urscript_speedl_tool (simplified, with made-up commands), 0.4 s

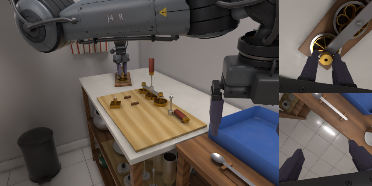R 179 180 266, 9 99 13, 96 -5 -27, 94. L -123 339 1177, 1 100 0, 81 0 58, 31. Base. Camera 417, -1 38 92, 100 3 0

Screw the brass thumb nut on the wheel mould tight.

right: speedl(in_tool([0.000, 0.000, 0.000, 0.00, 0.00, 0.00]), a=5)
right: rq_move(0)
left: speedl(in_tool([0.000, 0.000, 0.001, -0.01, 0.01, -2.10]), a=5)
left: rq_move(172)
set_base([0.000, 0.000, 0.000])
